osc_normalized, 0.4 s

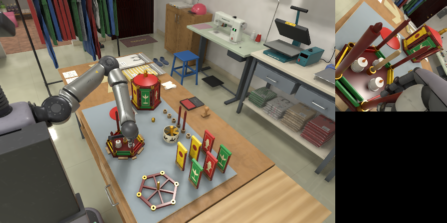R 17 -428 112, -3 1 -100, 86 -50 -3, 7, tips 12 25 105, 20 43 105, 5 45 105, -9 36 48. Base. Camera -695 -153 931, 64 -44 -63, -53 -85 5

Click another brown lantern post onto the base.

[0.006, -0.017, 0.076, -0.013, 0.006, 0.001, 1.00, 0.016, 0.024, -0.005, -0.003, -0.008, -0.002, 0.000, 0.000, 0.000, 0.000, 0.000, 0.000, 0.000, 0.000, 0.000]
